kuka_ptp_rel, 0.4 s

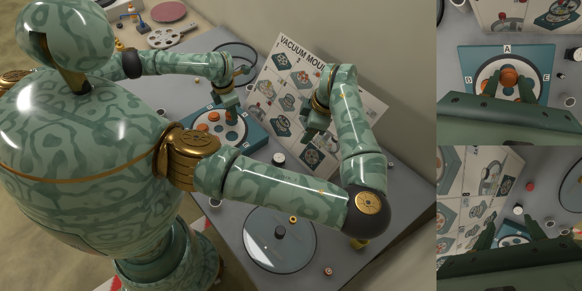R joints 74 93 -59 118 -112 104 74, 381 -419 186, 9 17 -98, -98 -16 -12, 62. L joints 81 -13 -79 79 100 -115 82, 426 -165 108, 14 -12 -98, -69 -72 -1, 39. Torso joints 295. Base. Camera -178 -450 842, 51 29 -81, 43 -90 -6

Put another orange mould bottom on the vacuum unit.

R: PTP_REL {A1 -1.04, A2 -1.42, A3 0.96, A4 -1.04, A5 -12.44, A6 11.26, A7 -3.78}
L: PTP_REL {A1 -0.44, A2 -0.11, A3 -0.30, A4 -0.36, A5 -0.54, A6 0.38, A7 -0.48}
L: GRIP(29.3)
